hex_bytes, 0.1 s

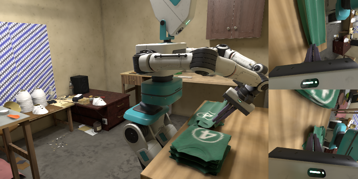R 387 384 839, -50 80 34, -66 -61 44, 4. L 596 384 1156, -51 80 33, -66 -61 44, 3. Base. Camera 1212, -1 24 97, 100 4 0

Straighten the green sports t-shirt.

8017B37FD7F580A808F848017B87FB7EF8017FFF8B800800800
